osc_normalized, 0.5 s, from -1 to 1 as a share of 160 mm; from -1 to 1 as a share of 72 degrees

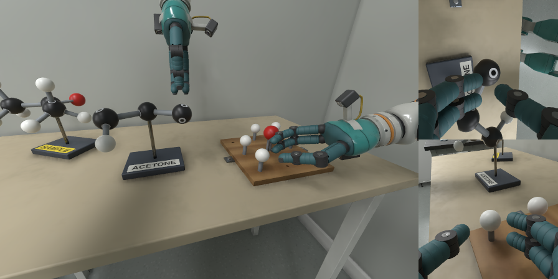R 481 -132 885, 6 95 -30, 100 -6 -1, 38, tips 0 -28 145, 12 27 146, -12 27 146. L 527 74 1005, -39 -7 -92, -90 -16 40, 12, tips 0 15 145, 12 -14 146, -12 -14 146. Base. Head 2 24. Camera 198 3 1031, 91 3 -40, 4 -100 0

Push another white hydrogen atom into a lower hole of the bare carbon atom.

[0.011, 0.090, -0.044, 0.000, -0.007, -0.007, 0.40, 0.000, 0.000, 0.000, 0.000, 0.000, 0.000, 0.000, 0.000, 0.000, 0.000, 0.000, 0.000, 0.000, 0.000, 0.000, 0.80, 0.000, 0.000, 0.000, 0.000, 0.000, 0.000, 0.000, 0.000, 0.000, 0.000, 0.000, 0.000, 0.000, 0.000]
